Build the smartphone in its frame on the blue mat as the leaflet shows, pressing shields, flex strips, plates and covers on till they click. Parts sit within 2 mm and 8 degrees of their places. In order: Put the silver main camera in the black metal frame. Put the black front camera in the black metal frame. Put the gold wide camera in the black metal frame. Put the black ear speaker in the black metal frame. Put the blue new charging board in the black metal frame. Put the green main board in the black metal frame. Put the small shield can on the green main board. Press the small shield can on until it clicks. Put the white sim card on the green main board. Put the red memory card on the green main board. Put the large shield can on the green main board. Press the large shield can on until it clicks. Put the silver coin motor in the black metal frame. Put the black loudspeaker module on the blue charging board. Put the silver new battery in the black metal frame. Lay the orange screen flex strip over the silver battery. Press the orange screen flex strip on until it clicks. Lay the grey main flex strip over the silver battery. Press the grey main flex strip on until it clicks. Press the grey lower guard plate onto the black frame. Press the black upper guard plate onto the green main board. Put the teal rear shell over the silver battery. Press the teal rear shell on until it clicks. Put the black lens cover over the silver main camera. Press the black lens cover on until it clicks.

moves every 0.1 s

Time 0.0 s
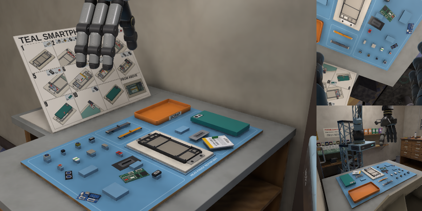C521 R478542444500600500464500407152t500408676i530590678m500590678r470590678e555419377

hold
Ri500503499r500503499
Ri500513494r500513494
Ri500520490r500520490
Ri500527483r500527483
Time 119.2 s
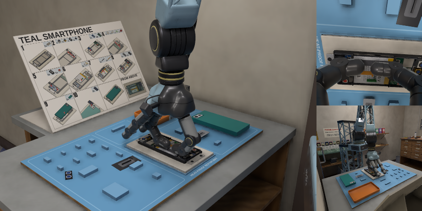C521 R509605442500600500426500567009t500480657i530625657m500512654r470622659e529433392

R501507499t500501500i500497503m500504505r500500499
R502501498i500494505m500503505r500498502
R504494496i500494505r500498502
R505486496t500501500i500495504r500499501
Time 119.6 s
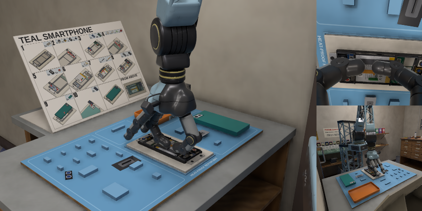C521 R510603441500600500425500567011t500481657i530619662m500515658r470619662e530432390

R504481497t500500501i500505495m500504503r500505495
R501486499m500503501
R500495499t500499501m500502501
R500500500500500500500r500503497
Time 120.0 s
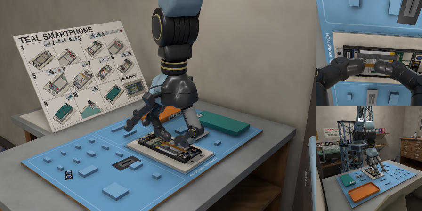C521 R511598441500600500426500567014t500481658i530624657m500518660r470618662e533429386

Rr500506495
R501500500500499500500t500498500m500501500
R502498503500494500500t500495500m500505500r500507493
R504497507500486500500t500494500m500506500r500503497
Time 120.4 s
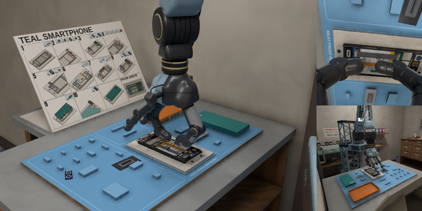C521 R512598442500600500422500562019t500478658i530624657m500520660r470623659e533429387

R509498513500473501500r500502498
R514501519500462501500m500502500
R518503524501461502500r500504496
R519504525501464502500e525506525
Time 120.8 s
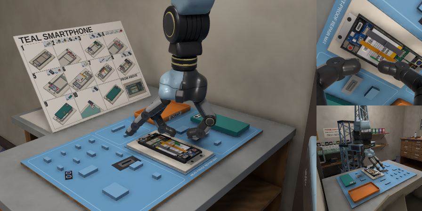C521 R518598450498600500401498515026t500474658i530624657m500523660r470622659e542430394

R519505526500466502500e524507525
R519507527500466502500r500503497
R520507528500465502500r500503497
R519506526500462501500
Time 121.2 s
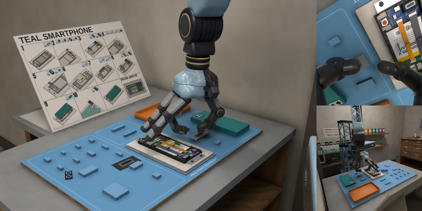C521 R525601460496600499404496471026t500474658i530624657m500523660r470621660e553433405

R517506523500459501500
R512507517500465501500r500503497
R509508511500476501500
R504505506500488501500
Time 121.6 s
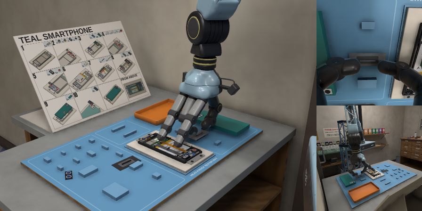C521 R531604467496600496432495427026t500474658i530624657m500523660r470620661e563438414

R501502502500496500500r500503497
hold
Rr500503497
Rr500503497
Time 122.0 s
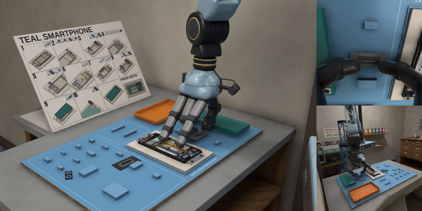C521 R531604468497600496433495426026t500474658i530624657m500523660r470618663e564438415

R500503499r500503497
R500506499t500501500m500499500r500507494
R500506500t500504500m500496500
Rt500505500m500495500
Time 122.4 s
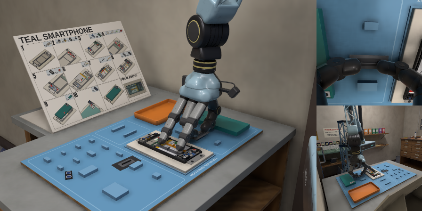C521 R531606468497600496433495426022t500476658i530624657m500521660r470623659e563439416

Rm500495500
R500500499t500503500m500500499
Rt500500499i500499501m500497498r500499501
Ri500497503r500497503
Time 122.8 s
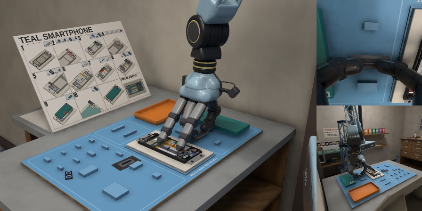C521 R531606468497600496433495426020t500477658i530624657m500521660r470624658e563439416

Rr500495504
Ri500495504
Ri500494505m500497499r500497503
Ri500494505r500494504
hold
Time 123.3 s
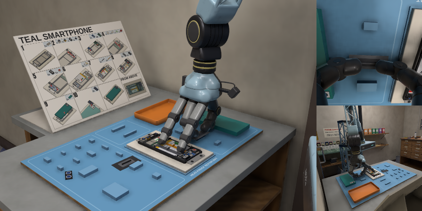C521 R531606468497600496433495426020t500476658i530619662m500520660r470619662e563439416

Ri500494504
Rt500502499r500495504
R500498501
R500495501
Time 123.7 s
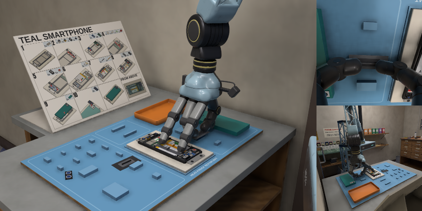C521 R531606467496600495433494426020t500476658i530617663m500520660r470617663e564439416

R499492495
R496490487
R490489473
R485491459
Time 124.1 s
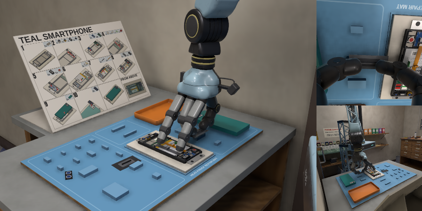C521 R528601460496600496433495426020t500476658i530613665m500520660r470613666e563435411

R483495449500500499500
R482498447
R485502457
R490506471
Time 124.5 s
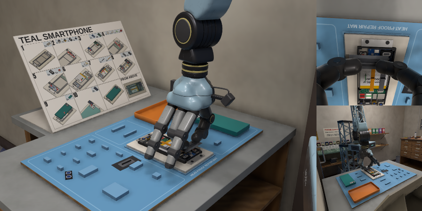C521 R521601440497600497433496426020t500476658i530613665m500520660r470613666e556430401

R495506486
R499503495
hold
hold
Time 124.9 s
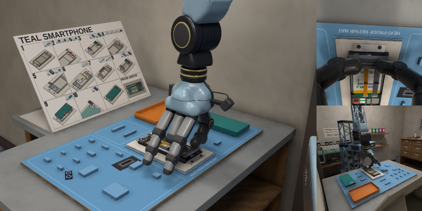C521 R520602438497600496433495426020t500476658i530613665m500520660r470613666e555430400

R499501500501500499500
R499503500
R500502500501500500500
hold
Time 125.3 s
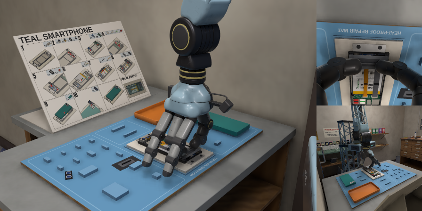C521 R520603438498600498432497426020t500476657i530613665m500520660r470613666e554430400

hold
hold
R500500500
hold
R499500499500500499500
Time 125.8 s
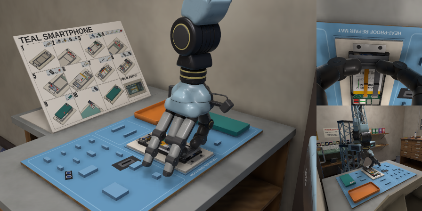C521 R520603438498600498433497426020t500476657i530613665m500520660r470613666e554430400

hold
R500500500
hold
hold
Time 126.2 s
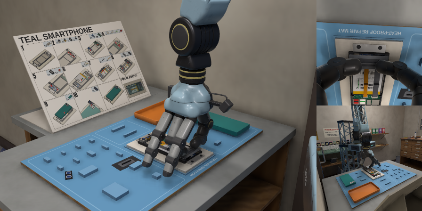C521 R520603438499600498433497426020t500476657i530613665m500520660r470613666e553430400

R500502500
R500504500
R500508500
R500511500
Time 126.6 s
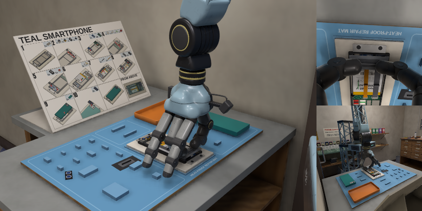C521 R520604438499600498433497426021t500476657i530613665m500520659r470613666e553430401

R500511499
hold
hold
Rt500501502m500497501
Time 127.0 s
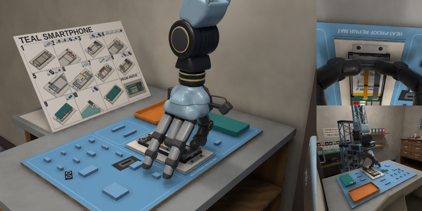C521 R520604438499600498433498426021t500476655i530613665m500521658r470613666e552431401

R500505499t500500501m500499500
R500500499t500501500
R500497500
R500493500t500501500
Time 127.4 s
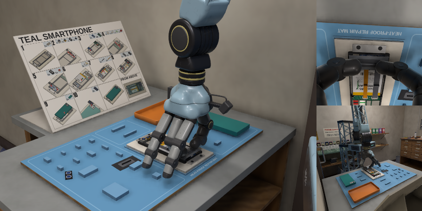C521 R520604438499600498433498426021t500476656i530613665m500520658r470613666e552430400

R500488500
R500486500i500502499m500501500r500502499
R500491500t500500501i500507496m500501501r500506495
R500497500t500499501i500508494m500502501r500508494
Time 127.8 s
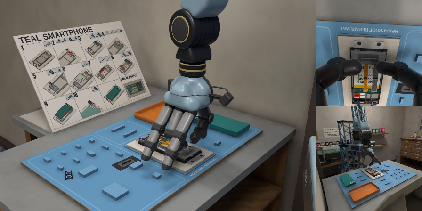C521 R520599438499600498433497426021t500476656i530618662m500521659r470617663e555428397

Ri500507494r500507494
Rt500499501m500501501r500505495
R500499500i500503497r500503497
R496498500
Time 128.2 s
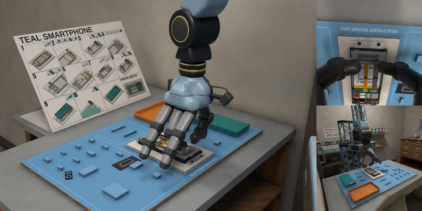C521 R520599438499600498433497426023t500476657i530623658m500522660r470623658e555428397

R491497499i500501499r500502499
R482498498500501500500
R473501497500502500500i500501500
R463505496500503500500
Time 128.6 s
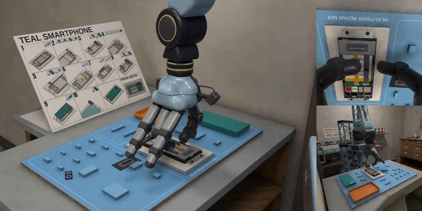C521 R511599437499600498431497428024t500475657i530625656m500522660r470625657e551428396

R455508495
R451509495500502500500
R451510495500502501500
R458510496501502501500
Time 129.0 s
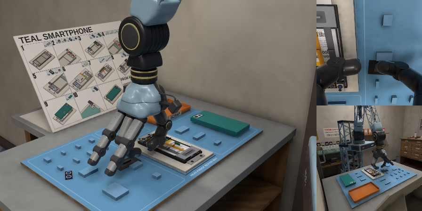C521 R491603435499600498429497430024t500475657i530625657m500522660r470625657e538433398

R468509497501502501500e474510499
R479508497500502501500
R487508498
R495505500
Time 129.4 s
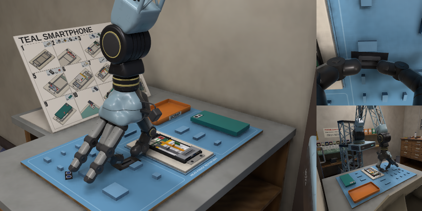C521 R483606434498600498427497432024t500475657i530625657m500522660r470625657e530437399

hold
hold
R500500500
R500501500
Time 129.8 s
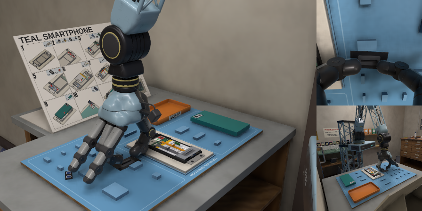C521 R483606435498600498427497431024t500475657i530625657m500522660r470625657e530437399

R500503500
R500505500t500502500m500499500
R500505500t500505500m500495500
hold
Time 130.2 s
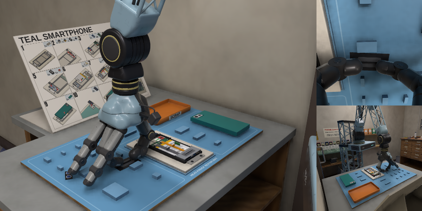C521 R483608435498600498427497431020t500477658i530625657m500521660r470625657e529438400

Rt500500501m500499500
Rt500500499i500499501m500497498r500498501
Ri500496503r500496503
R500500500t500501499i500495504m500496498r500495504
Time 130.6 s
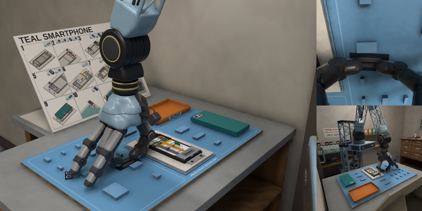C521 R483608434498600498427497431020t500477658i530622660m500521660r470622659e529438400

Ri500496503m500497499r500494505
Ri500494505r500494505
Ri500494505r500494504
hold
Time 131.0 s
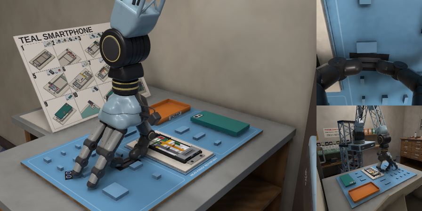C521 R483608434498600498427497431020t500477658i530615665m500521660r470616663e529438400

hold
R501497500
R501493501
R505488506
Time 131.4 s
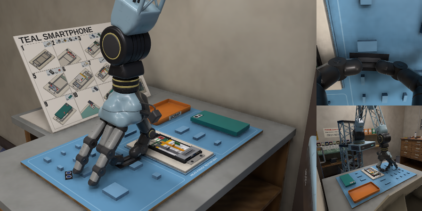C521 R483607435498600498427497431020t500477658i530614666m500521660r470615664e530437399

R510485512500499500500
R520486523500498500500
R528489532500497500500
R533492537500496500500
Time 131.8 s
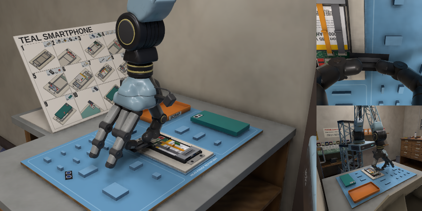C521 R491601443498600498429497429020t500477658i530614666m500521660r470614665e538435401

R532496536500496500500
R524503527500497500500
R514509517500498500500
R506508507
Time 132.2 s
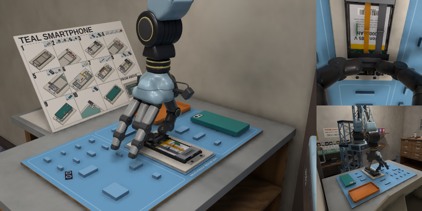C521 R501602455497600498433496426020t500477658i530614666m500520660r470614665e545437407

R502503502
hold
hold
R500501500500500499500
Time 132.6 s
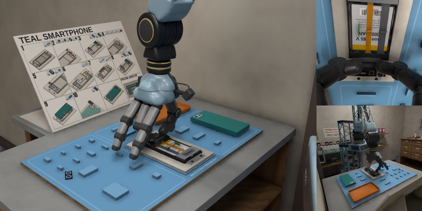C521 R501603456498600498433497426020t500477658i530614666m500520660r470614665e545437408

R500502500
hold
hold
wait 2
R500502500
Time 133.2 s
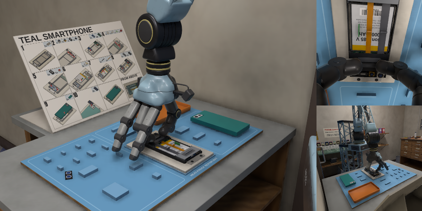C521 R501603456498600498433497426020t500477658i530614666m500521660r470614665e544438408

R500504499
R500508499
R500512499
hold
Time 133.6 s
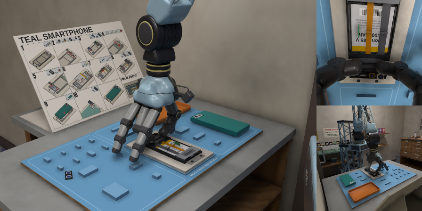C521 R501604456498600498433498426021t500477656i530614666m500521659r470614665e544438409

R500510500
hold
R500509499m500497500
R500505499t500500501m500499500
R500501499t500500501
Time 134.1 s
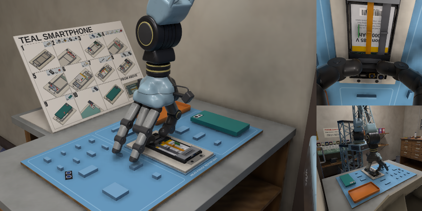C521 R501604456499600499433498426021t500477656i530614666m500521658r470614665e544438408

R500497500t500500501
R500493500t500500499
R500488500t500500499
R500486500t500499500i500503498m500500501r500503498
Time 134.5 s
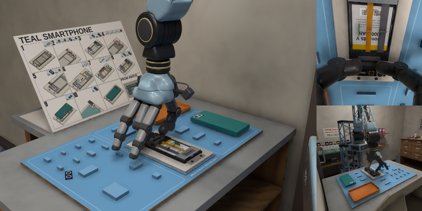C521 R501601456499600498433497426021t500477656i530614666m500521659r470614665e545437407

R500491500t500499501i500507495m500501501r500507495
Rt500499502i500508494r500508494
Rm500501501r500507495
Ri500505496r500505496
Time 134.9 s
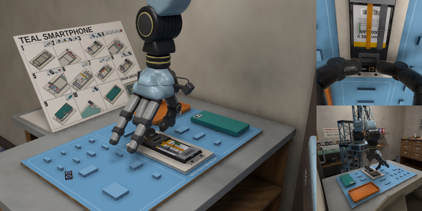C521 R501599456498600498433497426022t500476657i530620661m500521659r470620660e546436406

R501499500t500499501m500502501
R503495502t500495500i500502498m500506500
R507492504t500492500m500509500
R514491509t500489501i500503498m500511500
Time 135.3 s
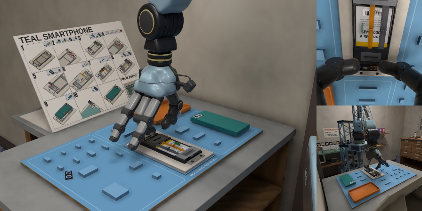C521 R503597456498600498433497426032t500472658i530622659m500527660r470624657e547435405

R521493514t500488505m500511505
R530495521501500500500t500488510i500502498m500511510
R536497525t500488514m500511514
R539497526t500488513m500510512
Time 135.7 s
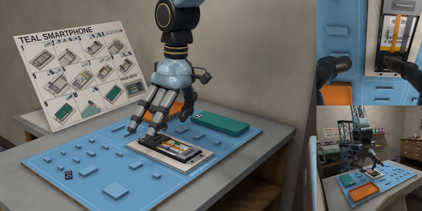C521 R512595463498600499433498426057t500459665i530625657m500540668r470624657e555434407

R540498526500500499500t500489509m500509508
R539499526
R538501527501500499500t500497501m500503501
R539502527
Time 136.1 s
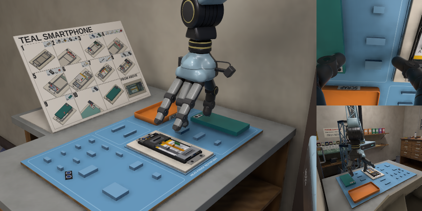C521 R529594474499600499433498426081t500446677i530625657m500551678r470624657e563435411

R538502525
R532503522
R525505517501500499500
R517508512
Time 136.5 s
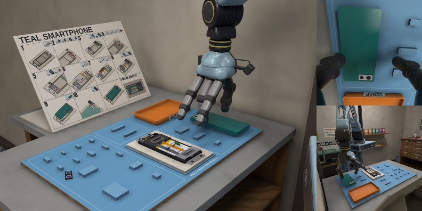C521 R544596484499600499433499426081t500447676i530625657m500551678r470624657e570438415

R510508507
R505506503
hold
hold
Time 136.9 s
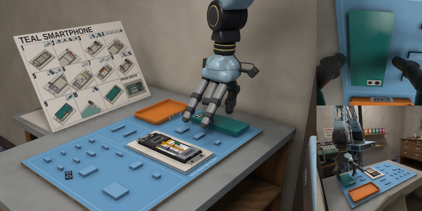C521 R548598487500600500433500426081t500447676i530625657m500551678r470624657e571440417

hold
R500505500
R500510499
R500512499
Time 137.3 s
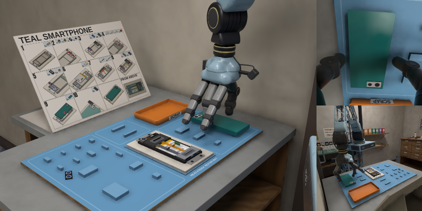C521 R548601486500600500433500426081t500447676i530625657m500551678r470624657e571441418

R500510500
R501507500
hold
hold
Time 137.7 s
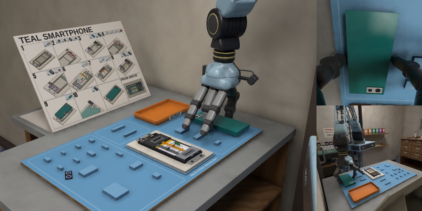C521 R548604487500600500433500426081t500447676i530625657m500551678r470624657e571442420

Rt500501500m500498500
Rt500505499m500495499
hold
Rt500505498m500495497
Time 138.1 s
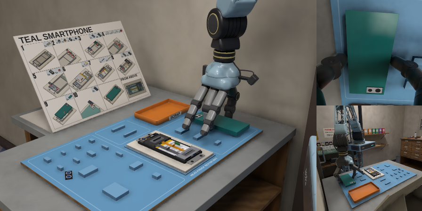C521 R548604487500600500433500426073t500450675i530625657m500547677r470624657e571442420

Rt500505495m500494492
Rt500505494m500496495
Rt500503501i500498502m500496502r500499501
Rt500504503i500493506m500494504r500493506
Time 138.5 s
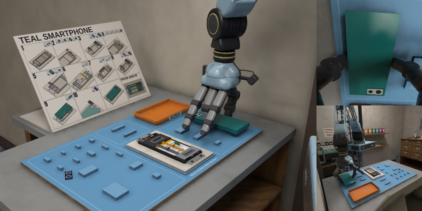C521 R548604486500600500433500426070t500452673i530624658m500546675r470624658e571442420

Rt500504502i500493506m500492501
Rt500506498i500492506m500491497r500492506
Ri500493506m500492496r500492506
Rt500506497i500492505r500492506
